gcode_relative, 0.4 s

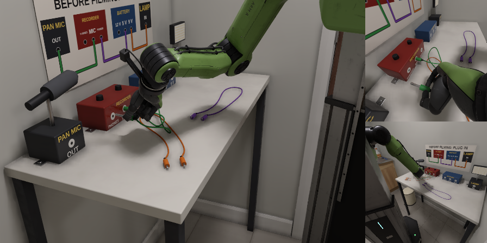R 357 -434 55, 51 -29 -81, -78 -55 -29, 3, tips 18 34 106, 19 58 108, 7 45 63, -10 43 56. Base. Camera 725 310 419, -54 -74 -41, -80 60 -2

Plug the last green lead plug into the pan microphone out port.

G91 G1 X41.7 Y18.9 Z-6.2 A4.3 B-4.2 C-0.6 S0.0
M100 (base) 0.0 0.0 -0.1
